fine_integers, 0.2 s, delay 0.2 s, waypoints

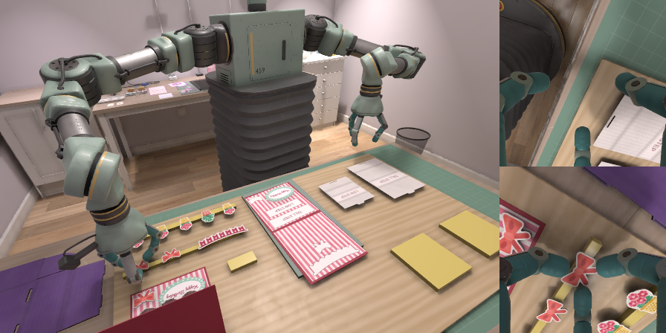R 436 -548 19, 0 0 -100, -100 6 0, 28, tips 0 -22 133, 19 11 132, -19 11 132. L 339 214 70, 0 0 -100, 67 74 0, 72, tips 0 44 147, 38 -22 147, -38 -22 147. Base. Camera 850 -472 459, -76 37 -53, 47 88 -6
43610,-54770,1861,21512,-22881,-24,2843,0,-2215,13258,1913,1118,13245,-1936,1111,13239,33929,21363,7044,11310,29300,-3,7169,0,4371,14659,3804,-2221,14650,-3778,-2209,14654,0,0,0

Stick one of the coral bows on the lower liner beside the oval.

43592,-54773,1851,21440,-22947,-27,1589,0,-1669,13261,1278,689,13247,-1301,790,13241,33931,21347,7048,11438,29237,-15,7117,0,4425,14660,3815,-2212,14691,-3764,-2215,14658,-3,7,12
